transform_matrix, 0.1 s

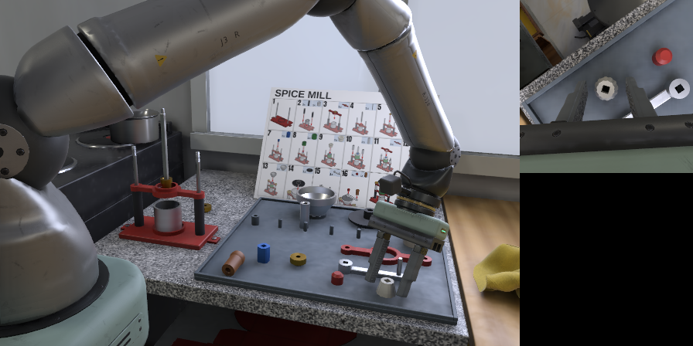R 389 -364 27, -39 24 -89, 50 86 1, 48. Camera -289 -352 414, 91 27 -30, 29 -96 1
matrix: -0.772 0.505 -0.387 0.389 0.446 0.863 0.237 -0.364 0.454 0.011 -0.891 0.027; gripper: 0.048

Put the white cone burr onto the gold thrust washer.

matrix: -0.773 0.505 -0.385 0.389 0.446 0.863 0.236 -0.364 0.452 0.011 -0.892 0.024
